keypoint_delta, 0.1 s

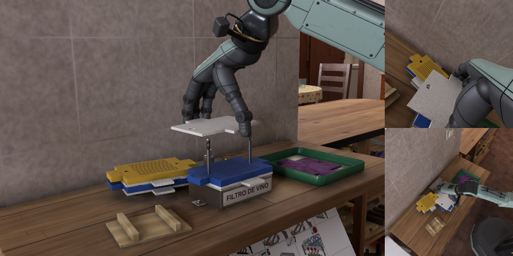R 40 138 719, -1 100 -1, -58 0 81, 115, tips 19 -25 140, 28 138 142, 5 138 143, -17 131 143. Camera 286, -1 19 98, 100 3 0

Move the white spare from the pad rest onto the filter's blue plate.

R522508521502500508502499497t499505501i500493503m500496501r500500500
